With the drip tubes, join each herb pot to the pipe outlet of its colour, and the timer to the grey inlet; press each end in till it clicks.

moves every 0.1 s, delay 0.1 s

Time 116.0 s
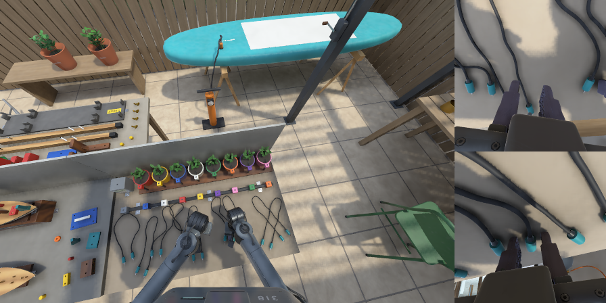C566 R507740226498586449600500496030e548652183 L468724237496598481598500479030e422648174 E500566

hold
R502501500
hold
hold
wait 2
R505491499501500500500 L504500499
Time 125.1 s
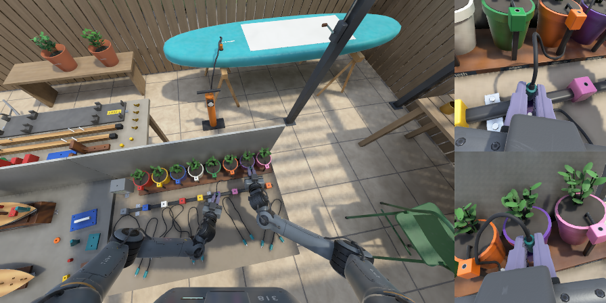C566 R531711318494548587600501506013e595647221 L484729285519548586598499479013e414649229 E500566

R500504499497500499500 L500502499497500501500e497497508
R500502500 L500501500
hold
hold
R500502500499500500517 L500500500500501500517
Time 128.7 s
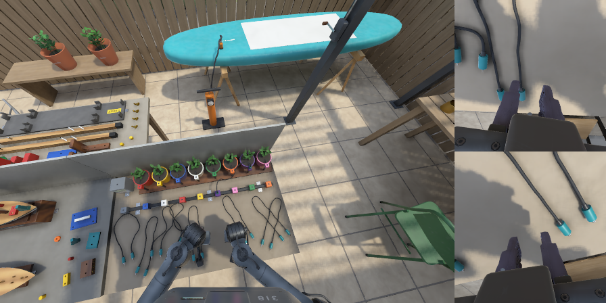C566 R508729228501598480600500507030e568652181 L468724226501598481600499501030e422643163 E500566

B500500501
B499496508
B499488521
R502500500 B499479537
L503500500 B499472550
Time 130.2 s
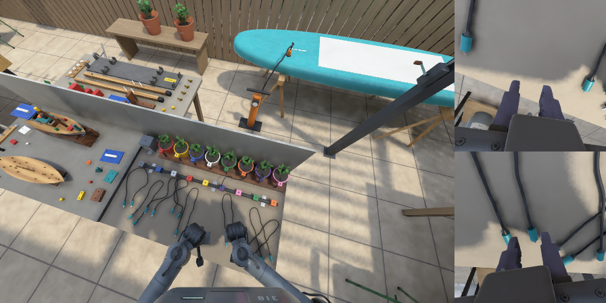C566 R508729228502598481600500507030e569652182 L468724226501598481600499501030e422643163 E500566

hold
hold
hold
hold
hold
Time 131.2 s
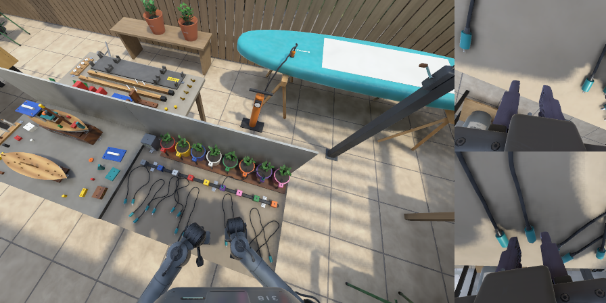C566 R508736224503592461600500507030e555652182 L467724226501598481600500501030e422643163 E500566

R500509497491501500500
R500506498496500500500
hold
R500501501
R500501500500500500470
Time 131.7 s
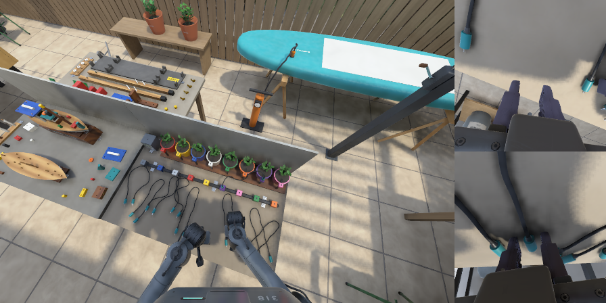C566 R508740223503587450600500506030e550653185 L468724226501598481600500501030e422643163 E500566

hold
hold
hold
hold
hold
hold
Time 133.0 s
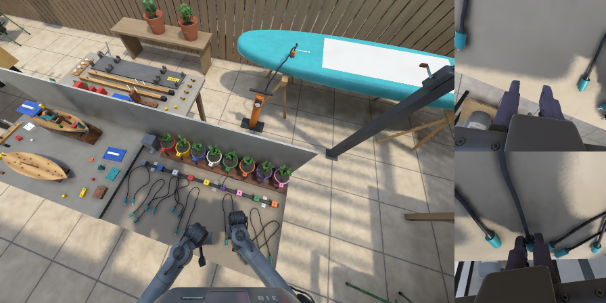C566 R514734224503589454600500506013e559652181 L474724226501598481600500500030e421645167 E500566

R550485508514500501500 L552505502500501500500
R549491509514500500500 L550507502500502500500
R538496508514500500500 L538509501
R525498506512500501500 L525510501
R512499502507500500500 L512506500
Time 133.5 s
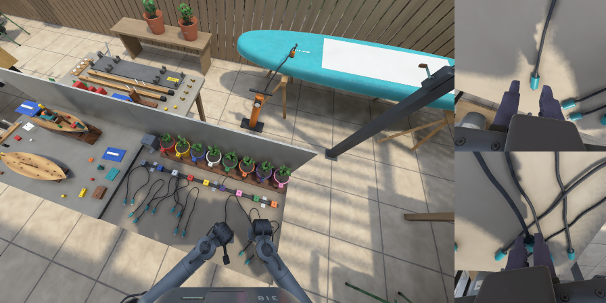C566 R537729228501598478600500506013e571645165 L496728227499598481600500498030e428652183 E500566

R503500501 L503502500
hold
hold
hold
hold
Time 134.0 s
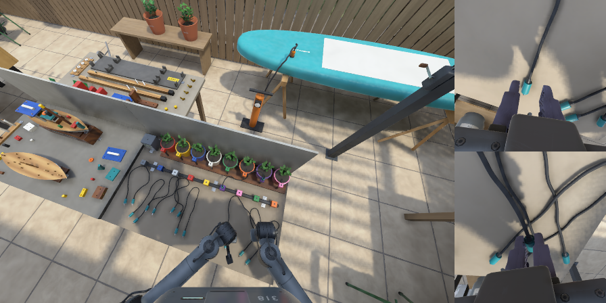C566 R538729229502598480600500506013e572644164 L497729227500598481600500498030e429652183 E500566

hold
R499500501
hold
hold
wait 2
L500505494495504501500
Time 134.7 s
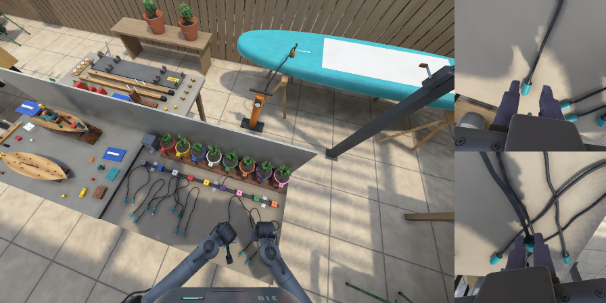C566 R537729229502598480600500506013e572644165 L497729227500598481600500498030e429652183 E500566

L499510488490507501500
L500514485487508501500
L499517485486509502500
R500500500 L499516488486509502500
L499514493487508502500
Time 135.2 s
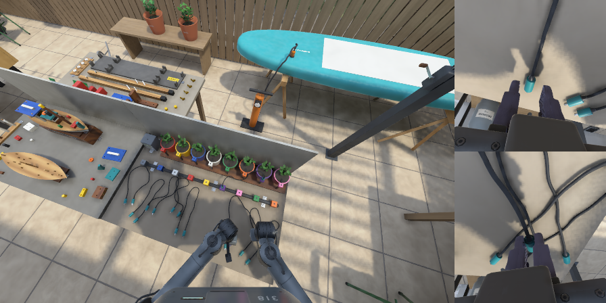C566 R537729229502598480600500506013e572644165 L497736220493592461599500484030e442653183 E500566

L500510496491505501500
L500506498495503501500
L499504499
L500503500
hold
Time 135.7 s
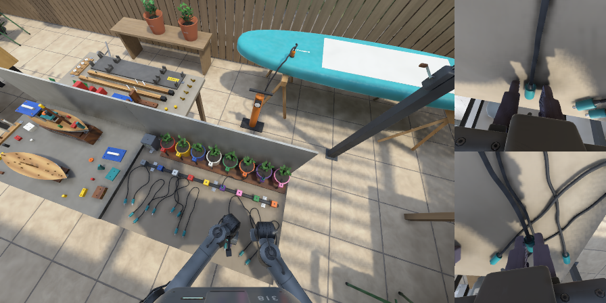C566 R537729229501598480600500506013e572644165 L496740219489587451597500477030e447653187 E500566

hold
L500500501500500500470
hold
hold
L500500500
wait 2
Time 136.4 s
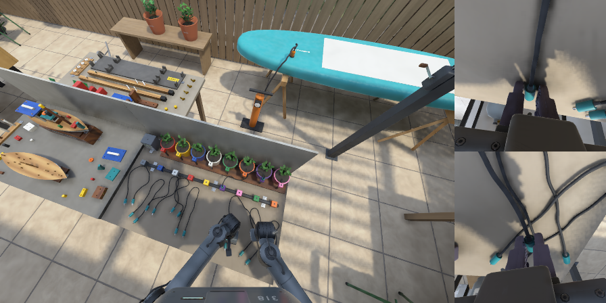C566 R537729229501598480600500506013e572644165 L496740219488587451597500477014e447653187 E500566

hold
hold
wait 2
R500494503504500500500 L500490508506500499500
R500487508510501500500 L501479519512500497500
R501480515515502500500 L501470534518499496500
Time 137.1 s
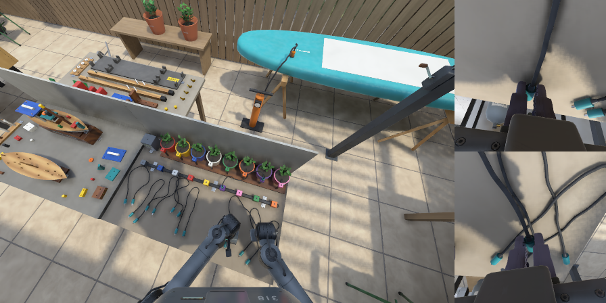C566 R537726230501599487600499505013e576643164 L496736223490591459597500477013e443653185 E500566

R502476523519502500500 L501463548523499495500
R502476530521502500500 L501462558526499495500
R502479534521503500500e529499518 L502466561526499495500
R502484536521503499500e518501516 L502469563526499495500
R502488537521503499500e509501511 L501470564526499494500
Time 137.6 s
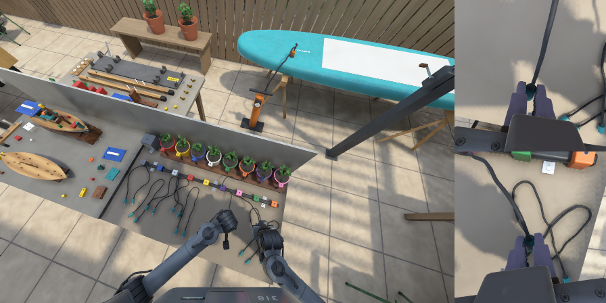C566 R539715246502597525600498500013e592641170 L498716253500600506598501479013e422654200 E500566

R503492538521502499500e503502506 L501472566526499494500
R503495538521502499500e501503505 L502474566526499495500
R503499538521502500500 L502477566525499495500
R503504537521502500500 L501480565525500494500e484466573
R503509532521503500500 L502485564525500494500e495462570
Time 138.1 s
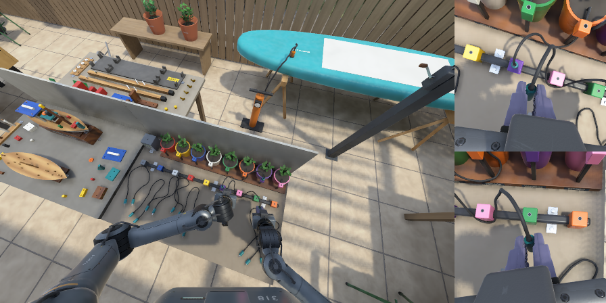C566 R540713267505579561600498495013e592643174 L499703289509585552598501482013e407642240 E500566

R502513528521503500500 L501490562525499495500e508462565
R502514522521502499500 L500495555526499495500e522469552
R502513515519502499500 L500501542525499495500e531481535
R500510506514502500500 L500505526518499497500e528493518
R500506503509501500500 L501505514511500498500
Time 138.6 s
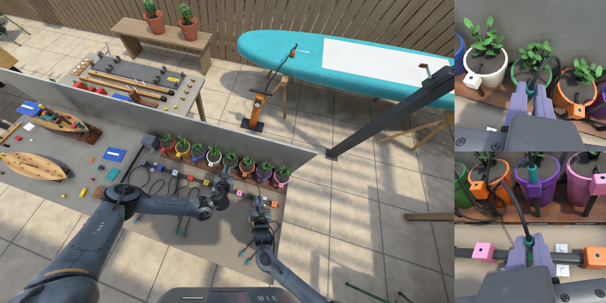C566 R541720278509553584599500489013e585647178 L499701316514554583599500483013e417629264 E500566

L501504506505500499500
hold
R500500500
L500500499
R500501500
R500506500 L500505500
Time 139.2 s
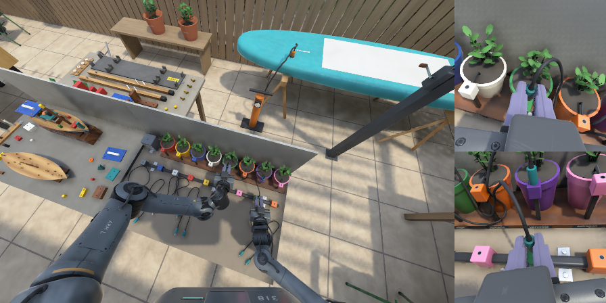C566 R541721278509550586599500489013e584648178 L499702317515550585599500483013e419630264 E500566

R500511500 L500511500
R500511500 L500512499
R500509500 L500509499
R500507500 L500507500
R500506501 L500506500
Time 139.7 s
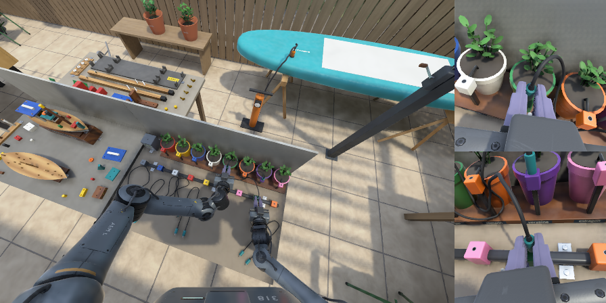C566 R541726278509550586599500489013e582649179 L499707317515550585599500483013e421632262 E500566

R500505500 L500505500
R500505500 L500504500
R500507498499500500500 L499507498499500500500
R500510496498500500500 L498510495498500501500
R500513494497500500500 L498514493497500501500e500503498
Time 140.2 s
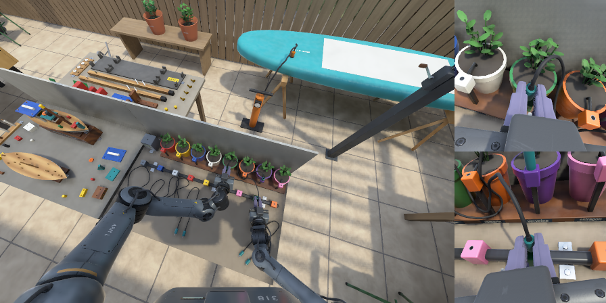C566 R541727278510549587599500489013e580649179 L499709317515549586599499484013e422633261 E500566

R499515492496500500500 L498516491496500502500
R499518489494500500500 L497519489495501502500
R499519487 L497519487
R499517489 L497519488
R499516491494499500500 L498517490
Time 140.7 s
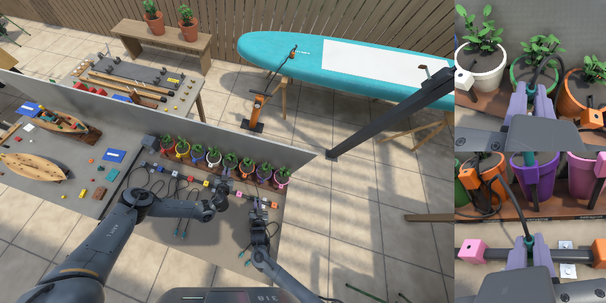C566 R541729278510548587599500488013e579650179 L499711316515549586599499484014e423634260 E500566

R500510495495499500500 L499509495496501502500
R500504498497499500500 L500501499498501501500
R500502499 L500499500
L500499500499500500500
hold
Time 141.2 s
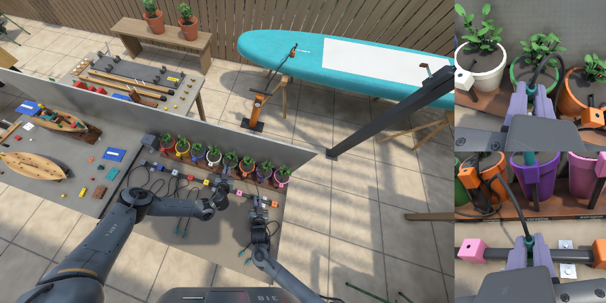C566 R541728278510549586599500489013e580649180 L499710317515550585599500483013e422633261 E500566

hold
R500502499499500500517 L500499500500500500517
hold
hold
hold
R500501500
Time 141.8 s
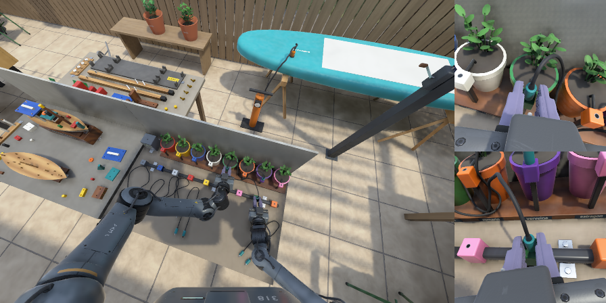C566 R541729278510550586599500489030e579649180 L499710317515550585599499483030e422633261 E500566

hold
R501500499 L500500499
R500494494498499500500 L498494494499500500500
R499486487495498500500 L495485487497499501500e490491506
R498477477488497499500 L485478478493498501500e477485508
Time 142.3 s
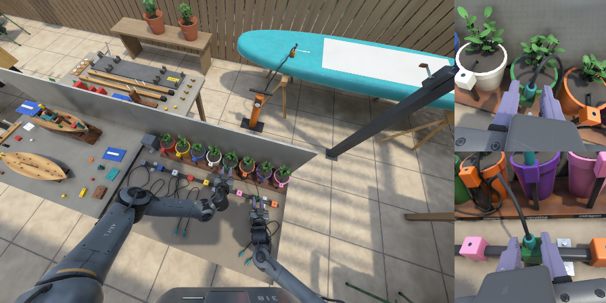C566 R541726276509553584600500490030e583648177 L498707314514552584599500484030e420632262 E500566

R498470467480495498500e531482481 L473475472489497501500e462482504
R498471458477494499500e530480481 L461480470487497501500e452483494
R500476452476494499500e523480481 L454488471487497501500e446486483
R500486447476494498500e516482483 L450496471487497501500e444488472
R501496444476494498500e511485485 L450500470487497501500e445488464
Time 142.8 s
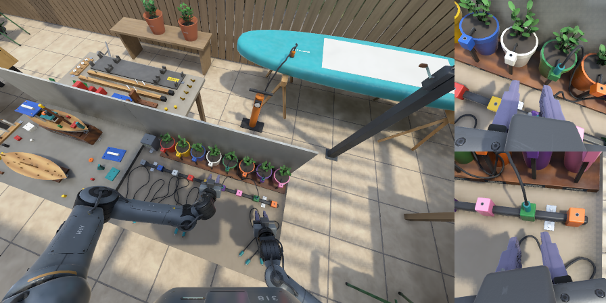C566 R541712252503583556600495502030e597637167 L477698298509570571599498489030e393623256 E500566

R501505443476495498500e508487487 L451502468487497501500e448487458
R501511443476495498500e506490490 L453504467487497501500e453486454
R501517443476494498500 L453507467486497501500e460484454
R501522445476494498500 L454511467486497501500e467481460
R501526452476494498500 L458516468486497501500
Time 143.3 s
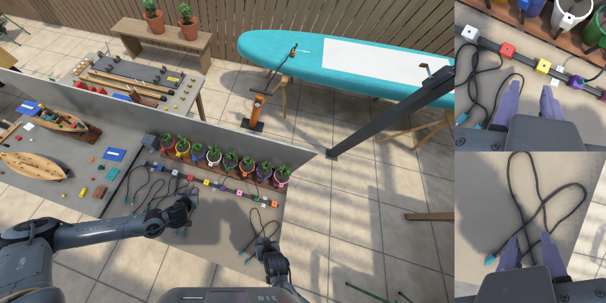C566 R541719221502599514599496516030e600631161 L451701280504586551600498496030e369614233 E500566

R501527459476495498500 L464521471487497501500
R501522471480496499500 L475519480489498502500
R500515483485496499500 L486515488491498501500
R501508493491498499500 L494508495495499500500
hold
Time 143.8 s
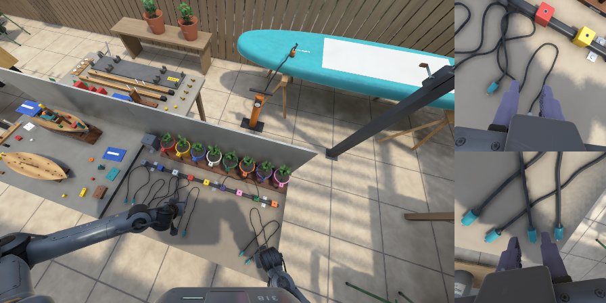C566 R541729207505598482597500524030e587633154 L438709271501594535600499500030e365611227 E500566

L500501499499500501500
hold
hold
hold
hold
R502508495493501499500
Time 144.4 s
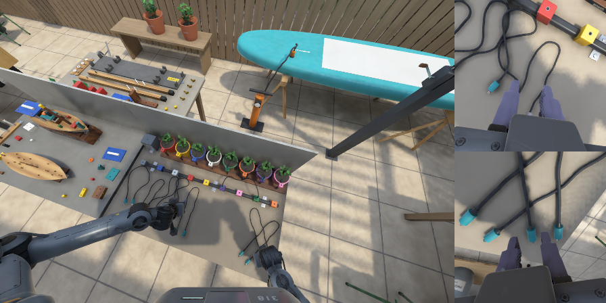C566 R541729207505598481597500524030e586633154 L438709270500594534600500500030e366612228 E500566

R503517491486502497500
R501521490483502496500
R502520492483502496500
R502515495486502497500
R500509497491501498500
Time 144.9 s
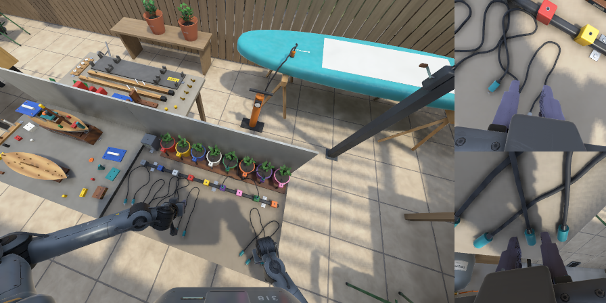C566 R543738203509589456598500520030e572642160 L438709271500594534600500500030e366612228 E500566

R500505499496501499500
R501503500
R500502500
hold
R500501500500500500470
